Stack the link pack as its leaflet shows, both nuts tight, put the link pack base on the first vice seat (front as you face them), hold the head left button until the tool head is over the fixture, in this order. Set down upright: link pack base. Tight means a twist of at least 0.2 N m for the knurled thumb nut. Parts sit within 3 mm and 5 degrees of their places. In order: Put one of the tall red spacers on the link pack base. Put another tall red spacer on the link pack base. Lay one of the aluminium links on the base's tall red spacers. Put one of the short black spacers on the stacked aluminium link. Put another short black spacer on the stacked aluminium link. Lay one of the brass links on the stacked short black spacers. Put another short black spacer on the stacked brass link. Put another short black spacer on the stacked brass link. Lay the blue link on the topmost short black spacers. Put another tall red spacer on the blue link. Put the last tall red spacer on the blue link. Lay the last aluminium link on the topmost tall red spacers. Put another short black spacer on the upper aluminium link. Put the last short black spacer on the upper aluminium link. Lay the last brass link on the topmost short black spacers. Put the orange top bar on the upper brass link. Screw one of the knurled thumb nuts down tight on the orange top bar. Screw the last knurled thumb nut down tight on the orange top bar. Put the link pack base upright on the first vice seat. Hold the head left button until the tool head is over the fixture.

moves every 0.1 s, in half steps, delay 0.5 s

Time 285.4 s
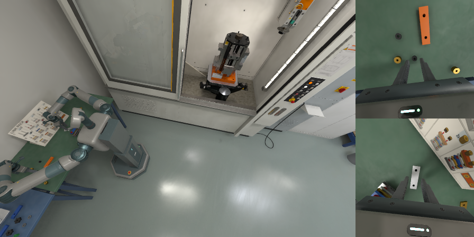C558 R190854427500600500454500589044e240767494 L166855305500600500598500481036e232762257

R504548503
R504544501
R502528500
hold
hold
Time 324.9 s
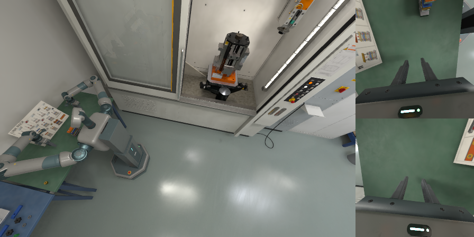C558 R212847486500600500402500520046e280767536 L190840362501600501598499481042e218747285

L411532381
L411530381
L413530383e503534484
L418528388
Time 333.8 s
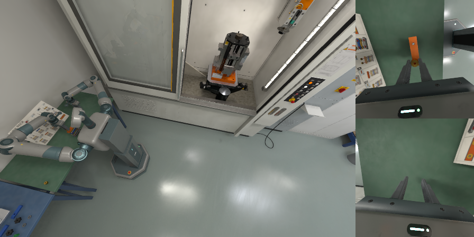C558 R212847486500600500402500520046e280767536 L217829409500600500598500481026e214734328

hold
L500498498500462500500
L500498498500424500500
L500498498500392500500e515468515
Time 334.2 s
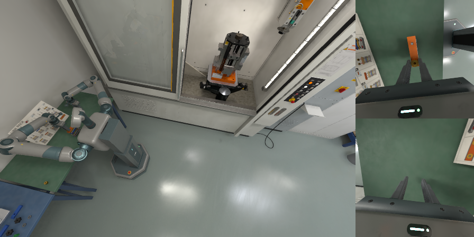C558 R212847486500600500402500520046e280767536 L218831409500600500598500481026e214734328

L500496498500380500500
L500496498500376500500
L500496498500374502500
L503498496500374502500e524458523
L501498496500372502500
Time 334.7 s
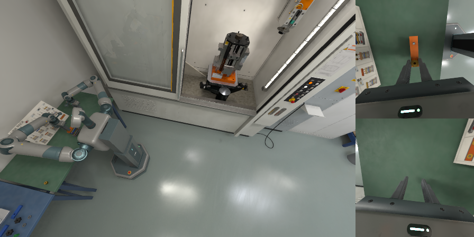C558 R212847486500600500402500520046e280767536 L217831409500600500600500505026e215732329

L503498496500372500500
L500498498500372500500e531456529
L500496498500374500500
L503498496500380500500
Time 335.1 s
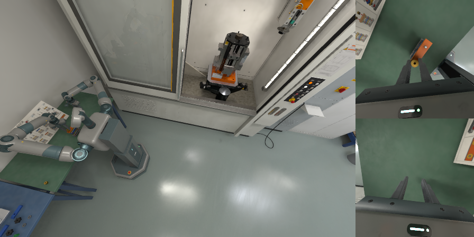C558 R212847486500600500402500520046e280767536 L217831409500600500575500566026e219725332

L503500496500412500500
L502504498500456500500
L502504498500522500500
L502502498502580500500
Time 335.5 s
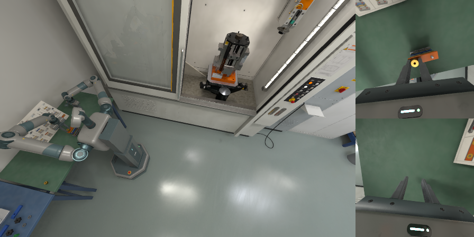C558 R212847486500600500402500520046e280767536 L217831408500600500514500599026e224718337

L502502500502618500500
L502502500500636500500e459556470
L502502500500644500500
L502502500500646500500
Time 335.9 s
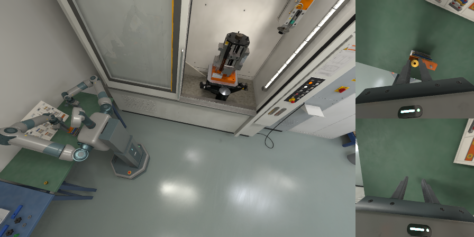C558 R212847486500600500402500520046e280767536 L217831408500600500471500596026e226715339

L502502498502646500500e466558475
L502502498500646500500
L502502498500648500500
L502502498500648500500e471554480
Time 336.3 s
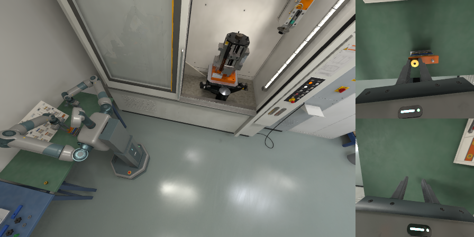C558 R212847486500600500402500520046e280767536 L217831408500600500530500595026e221722334

L502502498500648500500
L502502498500646500500
L502502498500646500500e478550486
L502502498500646500500
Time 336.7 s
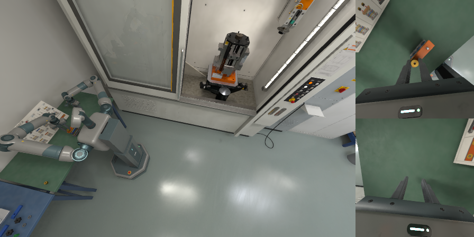C558 R212847486500600500402500520046e280767536 L217831409500600500589500546026e216729331

L502502498500648500500e484544491
L501502496500648500500
L501502496500648500500
L501502496500648500500e487540493
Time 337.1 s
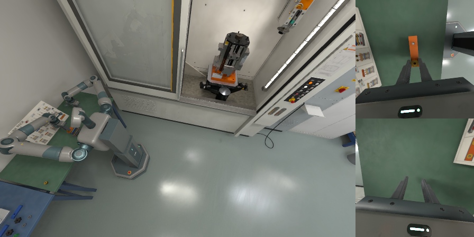C558 R212847486500600500402500520046e280767536 L218831409500600500595500469026e213737328

L501502496500646500500
L500502498500646500500
L500502498500646500500e489538496
L500502498500648500500
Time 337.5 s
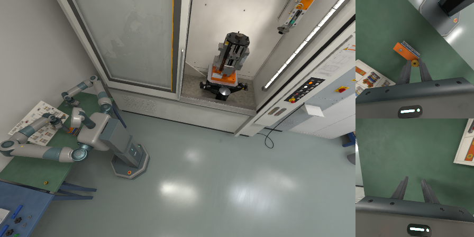C558 R212847486500600500402500520046e280767536 L218831408500600500545500411026e211743326

L500502498500648500500
L500502498500640500500e492532498
L500502498500604500500
hold
